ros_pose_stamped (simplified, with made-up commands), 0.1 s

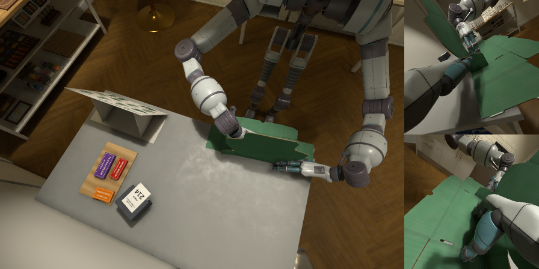R 677 -73 871, 1 2 -100, -1 100 2, 111, tips 21 -8 152, 30 123 155, 7 124 154. L 723 201 845, 5 -23 -97, -20 95 -24, 35, tips 72 -128 92, 35 -177 120, 6 -189 126. Base. Camera 1076 -120 1893, -34 -18 -93, -36 93 -5
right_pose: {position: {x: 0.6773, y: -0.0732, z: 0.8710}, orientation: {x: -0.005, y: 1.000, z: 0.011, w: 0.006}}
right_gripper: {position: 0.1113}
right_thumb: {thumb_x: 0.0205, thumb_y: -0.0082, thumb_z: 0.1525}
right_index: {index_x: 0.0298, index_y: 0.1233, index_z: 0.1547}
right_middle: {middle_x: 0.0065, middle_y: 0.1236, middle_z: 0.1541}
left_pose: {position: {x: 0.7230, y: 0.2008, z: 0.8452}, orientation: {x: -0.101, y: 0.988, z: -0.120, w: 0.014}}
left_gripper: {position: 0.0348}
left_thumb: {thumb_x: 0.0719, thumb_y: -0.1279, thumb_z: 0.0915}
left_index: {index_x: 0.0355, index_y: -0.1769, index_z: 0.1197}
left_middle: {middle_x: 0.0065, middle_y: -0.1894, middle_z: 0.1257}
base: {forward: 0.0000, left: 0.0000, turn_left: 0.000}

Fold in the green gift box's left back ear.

right_pose: {position: {x: 0.6781, y: -0.0740, z: 0.8614}, orientation: {x: -0.003, y: 1.000, z: 0.011, w: 0.002}}
right_gripper: {position: 0.0961}
right_thumb: {thumb_x: 0.0220, thumb_y: -0.0037, thumb_z: 0.1542}
right_index: {index_x: 0.0298, index_y: 0.1234, index_z: 0.1552}
right_middle: {middle_x: 0.0052, middle_y: 0.1231, middle_z: 0.1552}
left_pose: {position: {x: 0.7424, y: 0.2197, z: 0.8443}, orientation: {x: -0.097, y: 0.988, z: -0.121, w: 0.013}}
left_gripper: {position: 0.0352}
left_thumb: {thumb_x: 0.0718, thumb_y: -0.1281, thumb_z: 0.0916}
left_index: {index_x: 0.0381, index_y: -0.1770, index_z: 0.1195}
left_middle: {middle_x: 0.0066, middle_y: -0.1894, middle_z: 0.1257}
base: {forward: 0.0000, left: -0.0001, turn_left: 0.000}
